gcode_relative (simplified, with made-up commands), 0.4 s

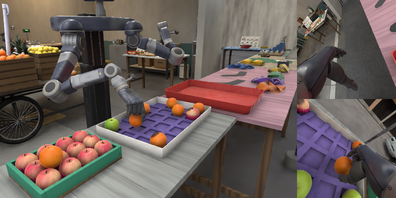R 530 -139 873, 6 -1 -100, 98 17 6, 38, tips 15 12 124, 16 86 126, 6 44 68, -10 40 60, -21 40 55. L 43 578 1068, 0 0 -100, 50 -87 1, 96, tips 15 12 123, 21 -106 124, 4 -106 125, -13 -107 122, -28 -104 102. Base. Camera 1243 -681 1257, -72 62 -31, 66 75 -1

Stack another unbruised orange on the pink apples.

T1 G91 G1 X22.9 Y-91.0 Z45.1 A0.4 B0.9 C-9.4 S23.3
T1 M100 (thumb) 0.1 1.0 -0.6
T1 M100 (index) -1.0 0.3 -0.6
T1 M100 (middle) 0.0 0.1 -3.2
T1 M100 (ring) 0.1 1.1 -2.3
T1 M100 (little) -0.4 0.4 -1.4
